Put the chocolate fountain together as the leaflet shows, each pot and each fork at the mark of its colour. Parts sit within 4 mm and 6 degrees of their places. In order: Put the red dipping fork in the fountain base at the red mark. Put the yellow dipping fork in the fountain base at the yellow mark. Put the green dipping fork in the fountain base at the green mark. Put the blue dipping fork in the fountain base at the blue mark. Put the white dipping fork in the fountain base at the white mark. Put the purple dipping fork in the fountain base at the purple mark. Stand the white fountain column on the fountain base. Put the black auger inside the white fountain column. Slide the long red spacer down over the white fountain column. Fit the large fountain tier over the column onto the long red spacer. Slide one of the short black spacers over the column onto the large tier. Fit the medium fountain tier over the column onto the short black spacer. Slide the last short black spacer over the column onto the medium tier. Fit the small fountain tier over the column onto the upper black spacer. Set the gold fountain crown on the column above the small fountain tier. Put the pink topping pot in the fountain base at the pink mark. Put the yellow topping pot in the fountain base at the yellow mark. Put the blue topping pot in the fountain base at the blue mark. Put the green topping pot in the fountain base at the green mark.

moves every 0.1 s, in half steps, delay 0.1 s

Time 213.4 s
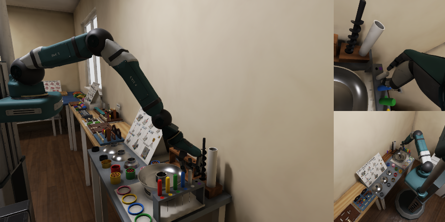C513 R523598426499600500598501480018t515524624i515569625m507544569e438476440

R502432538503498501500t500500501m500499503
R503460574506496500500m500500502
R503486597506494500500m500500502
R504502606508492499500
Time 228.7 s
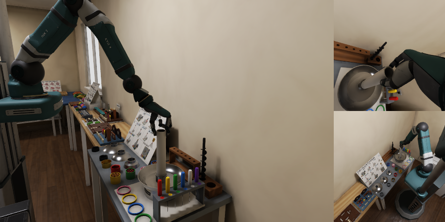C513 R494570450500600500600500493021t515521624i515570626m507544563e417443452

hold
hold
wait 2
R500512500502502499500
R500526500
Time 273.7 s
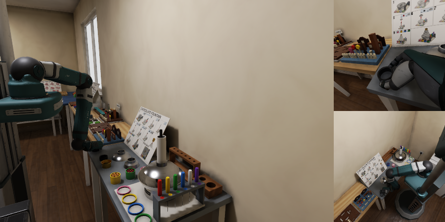C513 R379637567462561569588500548028t515517624i515575626m506543569e381521537

R524438484500508500500m500500497
R546426474500514500500
R563428463500520500500m500500497
R575436456500524500500
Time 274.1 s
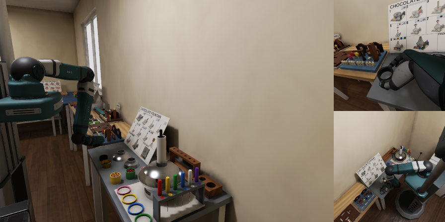C513 R384625564466562571590500544028t515517624i515576626m506543566e385511537

R582442451500526500500
R584444450500526500500m500501499
R584444450500526500500
R584442450502526499500
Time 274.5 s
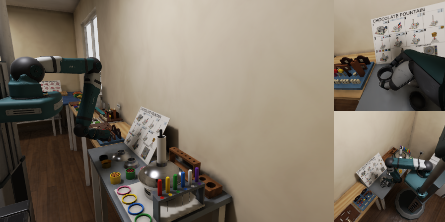C513 R403611554480562576597500525028t515517624i515576626m506544564e402496529

R584442450502526499500
R584444450500526500500
R586442450500526500500
R584442450500526500500
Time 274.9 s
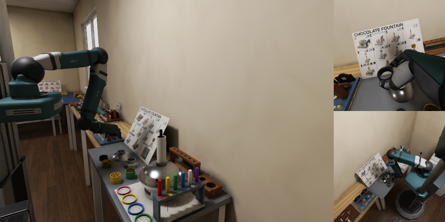C513 R421599544495562579600500507028t515517624i515576626m506544563e414483518

R582442447500526500500
R579442444500526500500
R577442440500526500500
R574442437499524498500
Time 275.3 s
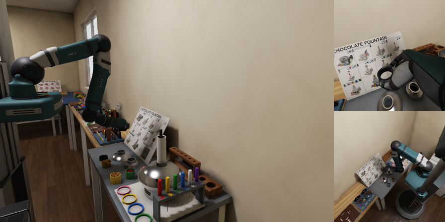C513 R438587533509562578599501488028t515517624i515576626m506544563e420469504

R571440434499524498500
R568440431500524500500
R564440426500524500500
R562440422500524500500
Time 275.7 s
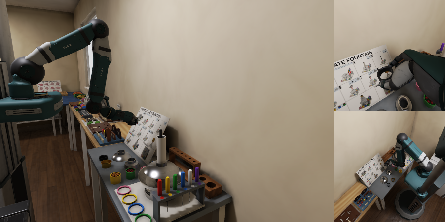C513 R451576521521562576596500473028t515517624i515576626m506544563e420459492

R557440420500524500500
R554442419500524500500
R550442414500524500500
R547442411500524500500
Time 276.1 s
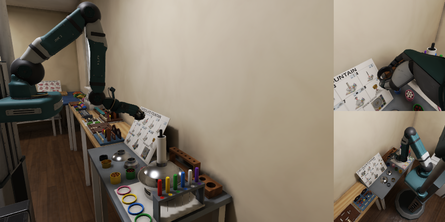C513 R465562504535561571589501455028t515517624i515576626m506544563e414443474

R544442410499524498500
R543442411499524498500
R543442411500524500500
R544442410498522501500
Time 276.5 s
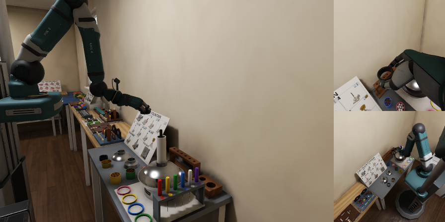C513 R474550486547561564581500441028t515517624i515576626m506544563e405434463

R544442410498522501500
R544444410500522500500
R544458408500522500500
R542478409498520501500
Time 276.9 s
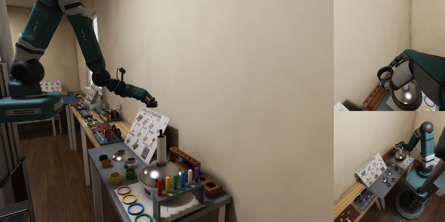C513 R484539468556561556570501429028t515517624i515576626m506544563e396429456

R537512419497518499500
R530544435499514498500
R521564455500510500500
R514570469500506500500
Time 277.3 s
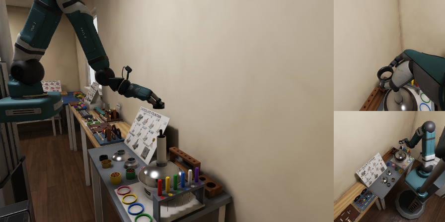C513 R491543453562561549562500422028t515517624i515576626m506544563e405434451

R505570481
R503568486500502500500
R503566490500502500500
R502562495
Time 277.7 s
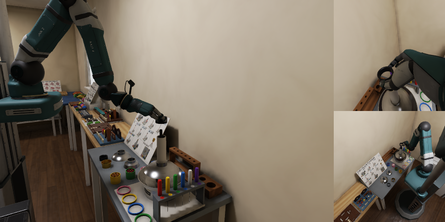C513 R493557450563562548560500420028t515517624i515576626m506544563e418444449

R499552498
R499540498
R499524498
hold
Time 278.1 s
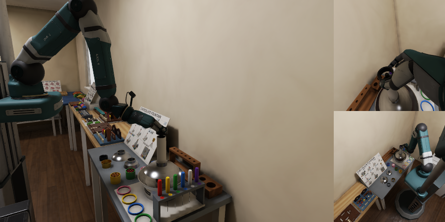C513 R493567449563562547560500420028t515517624i515576626m506544563e424451448

hold
hold
hold
R498502501
R498506501
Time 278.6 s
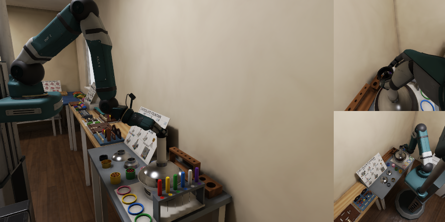C513 R493568449563562547560500420028t515517624i515576626m506544563e424451448

R498512501
R500518500
R500534500
R499550498
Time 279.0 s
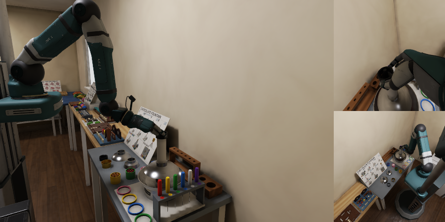C513 R493572449563562547560500420028t515517624i515576626m506544563e427455448

R499566498
R500576500
R498582501
R497580499
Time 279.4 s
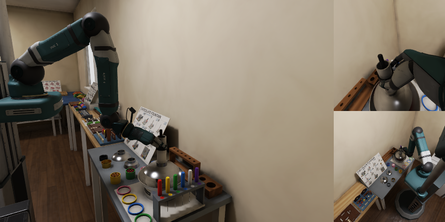C513 R493587449563562547560500420028t515517624i515576626m506544563e436469447

R499566498
R499548498
R499524498
R499508498
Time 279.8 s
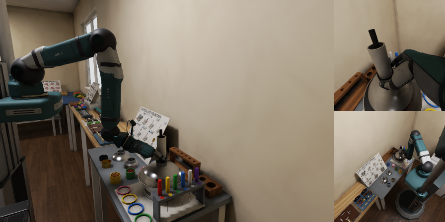C513 R492597449563562547560500420028t515517624i515576626m506544563e440479446

hold
hold
R500500500t502513498i501488498
R500502500t500504500i500496500
Rt500499500i500501500
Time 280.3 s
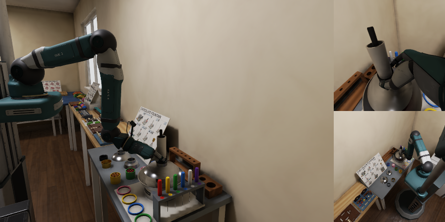C513 R492598449563562547560500420029t516517624i515576626m506544563e440480446

Rt499497500i500503500
Rt499495500i500505500
R497498499t500489500i500512500m500499505
R486488491500502500500t500492500i500509500m500499507
R470476477500506500500m500499507
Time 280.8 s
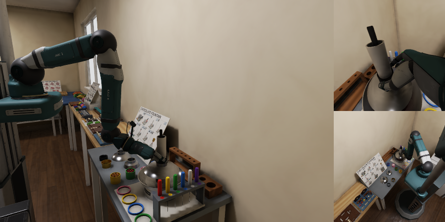C513 R492598449563562547560500420037t515511625i515582626m506544564e440480446

R452456465500510500500m500500506
R439442459500512500500
R432440473500510500500
R431450494m500500501
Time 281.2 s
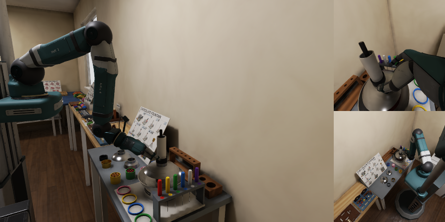C513 R482588442566562543554500416045t515506624i515588626m506543573e435469441

R440480538500494500500m500500501
R450512575499482498500
R457532598500476500500i500499500
R458534602500474500500
